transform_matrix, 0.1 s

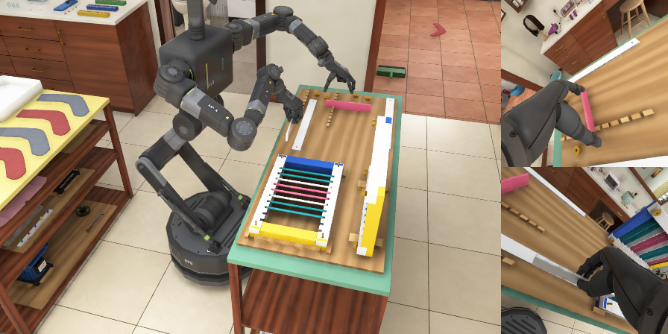R 375 95 132, -3 -1 -100, 99 16 -3, 2, tips 15 37 124, 25 53 126, 6 55 125, -10 43 56, -22 41 51. L 464 393 140, 0 -1 -100, -93 -36 0, 96, tips 15 12 123, 24 -106 124, 6 -107 126, -10 -40 66, -21 -39 59. Base. Camera 1018 -1376 1171, -39 67 -63, 88 48 -3
right matrix: -0.158 0.987 -0.031 0.375 0.987 0.158 -0.005 0.095 0.000 -0.032 -0.999 0.132; gripper: 0.002; thumb: 0.015 0.037 0.124; index: 0.025 0.053 0.126; middle: 0.006 0.055 0.125; ring: -0.010 0.043 0.056; little: -0.022 0.041 0.051
left matrix: 0.361 -0.932 0.002 0.464 -0.932 -0.361 -0.008 0.393 0.008 0.001 -1.000 0.140; gripper: 0.096; thumb: 0.015 0.012 0.123; index: 0.024 -0.106 0.124; middle: 0.006 -0.107 0.126; ring: -0.010 -0.040 0.066; little: -0.021 -0.039 0.059
base: 0.000 0.000 0.000

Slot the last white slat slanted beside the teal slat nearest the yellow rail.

right matrix: -0.007 0.995 -0.104 0.384 1.000 0.007 -0.005 0.043 -0.004 -0.104 -0.995 0.139; gripper: 0.000; thumb: 0.017 0.053 0.118; index: 0.022 0.044 0.122; middle: 0.005 0.048 0.122; ring: -0.010 0.044 0.056; little: -0.021 0.041 0.051
left matrix: 0.361 -0.933 0.002 0.464 -0.932 -0.361 -0.006 0.393 0.006 0.001 -1.000 0.139; thumb: 0.015 0.012 0.124; ring: -0.010 -0.040 0.065
